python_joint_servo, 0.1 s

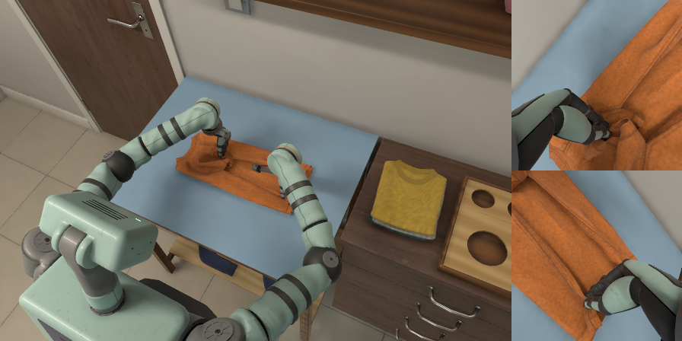R joints 77 38 -48 78 98 -112 81, 600 -124 26, -43 -2 -90, 90 5 -43, 0, tips 13 32 105, 18 41 105, 3 42 105. L joints 83 31 -45 58 93 -111 76, 650 128 35, -44 -2 -90, -89 -6 44, 0, tips 13 -32 105, 18 -41 105, 3 -38 106. Torso joints 160. Base. Camera 46 -434 1125, 45 33 -83, 46 -88 -10
right.servo_j([1.346, 0.662, -0.845, 1.356, 1.702, -1.957, 1.418])
right.gripper.move(0.000)
right.move_thumb(0.013, 0.032, 0.105)
right.move_index(0.018, 0.041, 0.105)
right.move_middle(0.003, 0.042, 0.105)
left.servo_j([1.444, 0.534, -0.790, 1.008, 1.625, -1.945, 1.321])
left.gripper.move(0.000)
left.move_thumb(0.013, -0.032, 0.105)
left.move_index(0.018, -0.041, 0.105)
left.move_middle(0.003, -0.038, 0.106)
torso.move(0.160)
base.move(0.000, 0.000, 0.000)

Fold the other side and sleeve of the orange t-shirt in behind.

right.move_thumb(0.018, 0.070, 0.082)
right.move_index(0.015, 0.017, 0.090)
right.move_middle(0.004, 0.030, 0.097)
left.servo_j([1.444, 0.534, -0.790, 1.007, 1.626, -1.946, 1.321])
left.move_thumb(0.018, -0.070, 0.083)
left.move_index(0.015, -0.016, 0.090)
left.move_middle(0.005, -0.025, 0.097)
